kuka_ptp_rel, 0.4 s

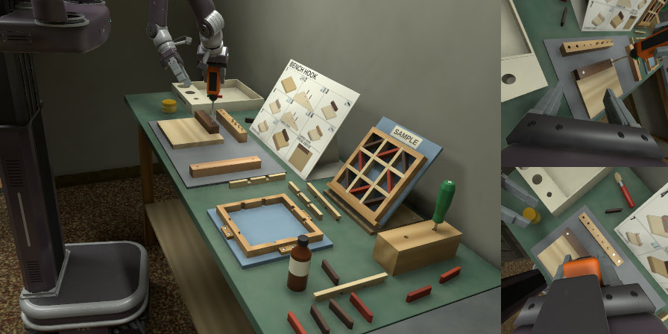R joints -16 34 54 64 65 28 -118, 480 29 218, 12 47 -87, 97 -25 0, 46. L joints 32 46 52 89 103 45 31, 388 211 153, 44 -55 -71, -31 -84 45, 75. Torso joints 906. Base. Camera 318 -1434 637, 18 87 -45, 98 -17 6

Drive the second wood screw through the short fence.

R: PTP_REL {A1 0.03, A2 0.30, A3 0.11, A4 -0.32, A5 0.15, A6 -0.02, A7 -0.20}
R: GRIP(36.3)
